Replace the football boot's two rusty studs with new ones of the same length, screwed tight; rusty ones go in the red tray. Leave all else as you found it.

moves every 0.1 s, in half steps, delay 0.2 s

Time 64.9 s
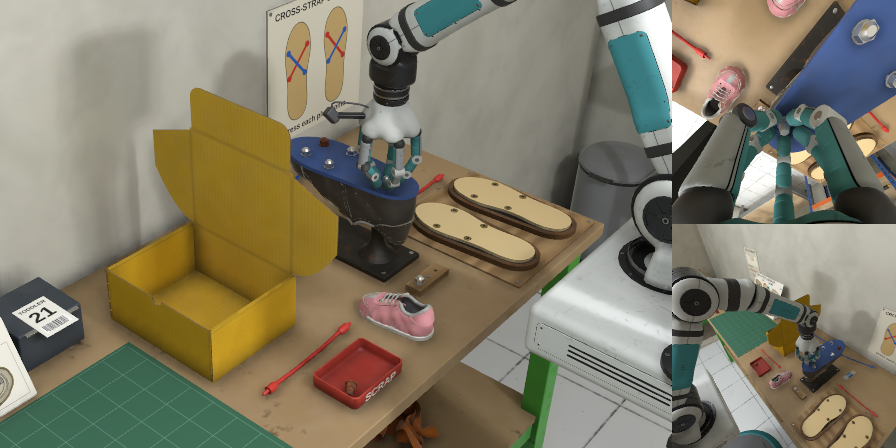C533 R530724630500600500573500568022t500481647i517495646m511516647r489515646l482494646e593604575

R502500499500398500500
R503500501500398500500
R503498501500398500500
R503498501500398500500
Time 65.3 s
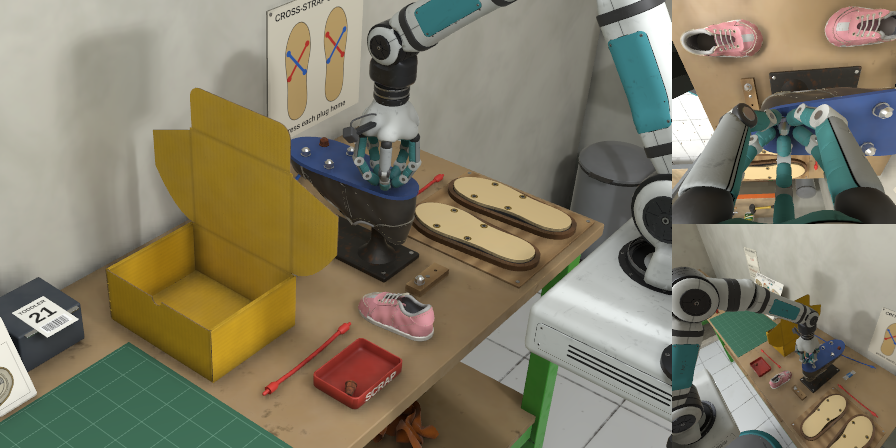C533 R530724630500600500503500600022t500481647i518495646m511516647r489515646l482494646e593604575

R502498499500398500500
R502498499500398500500
R503498501500396500500
R503498501500396500500
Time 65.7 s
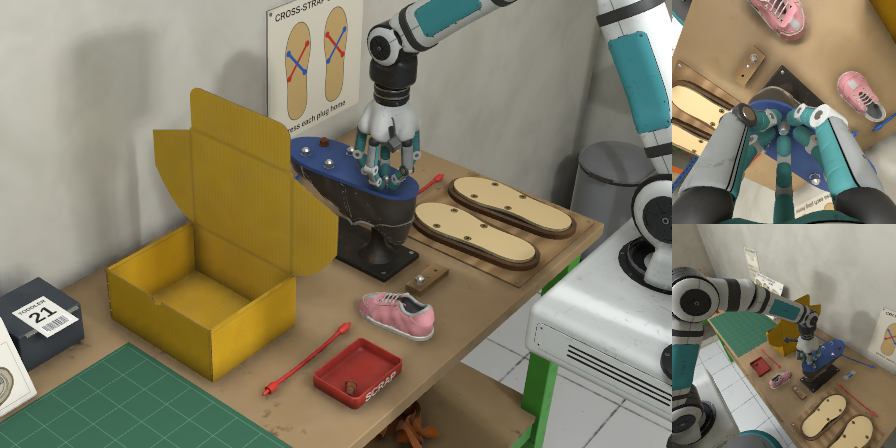C533 R530724630500600500432500573022t500481647i518495646m511516647r489515646l482494646e593604574

R503498501500398500500
R503498498500398500500
R503498498500398500500
R502498499500398500500
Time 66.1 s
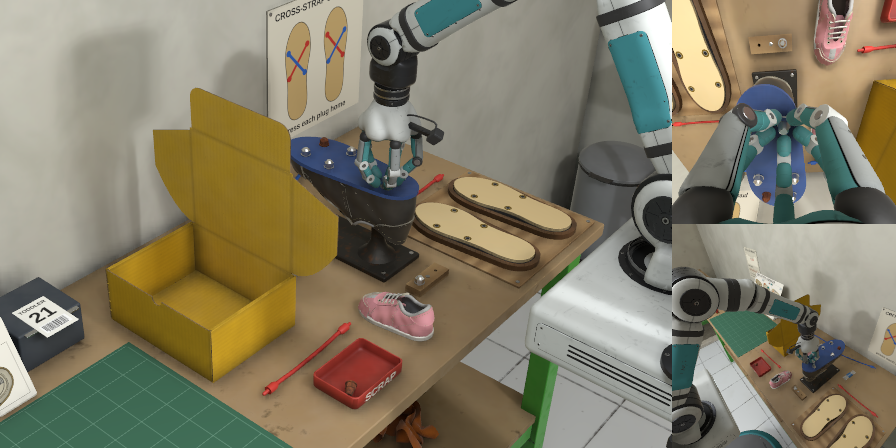C533 R530724630500600500400500503022t500481647i518495646m511516647r489515646l482494646e594604574

R503498501500398500500
R503498501500398500500
R503498501500398500500
R502498499500396500500
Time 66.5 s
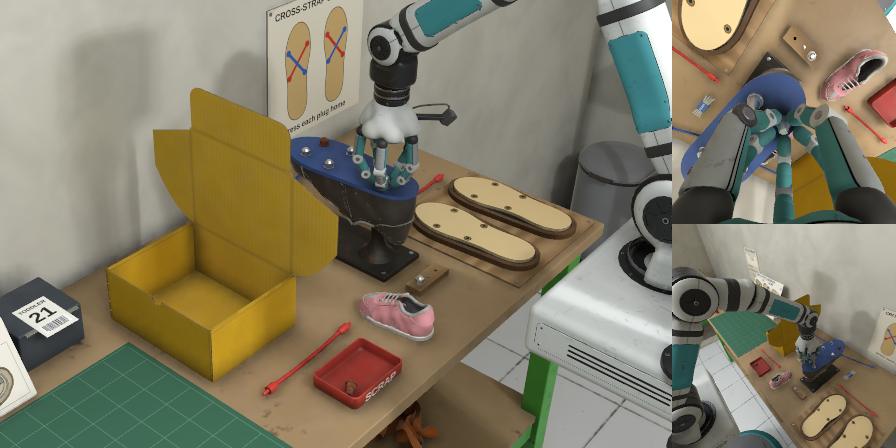C533 R530724630500600500427500432022t500481647i518495646m511516647r489515646l482494646e594604574

R502500499500402500500
R503504501500426500500
R503508501501452502500
R504506500501476502500
